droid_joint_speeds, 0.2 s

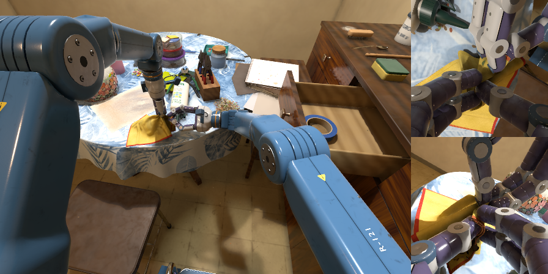R joints 99 -21 44 101 -70 -70, 657 209 839, 3 99 -11, 83 4 55, 0, tips 0 -6 147, 12 5 148, -12 6 148. L joints 131 3 66 -2 -64 25, 657 249 858, 1 1 -100, -90 -44 -1, 0, tips 0 5 143, 12 -6 145, -12 -6 145. Torso joints 560. Head 9 47. Camera 154 12 1320, 66 10 -74, 15 -99 0

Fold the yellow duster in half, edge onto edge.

[0.00, 0.00, 0.00, 0.00, 0.00, 0.00, 1.00, 0.000, 0.000, 0.000, 0.000, 0.000, 0.000, 0.000, 0.000, 0.000, 0.00, 0.00, 0.00, 0.00, 0.00, 0.00, 1.00, 0.000, 0.000, 0.000, 0.000, 0.000, 0.000, 0.000, 0.000, 0.000, 0.000, 0.00, 0.00]
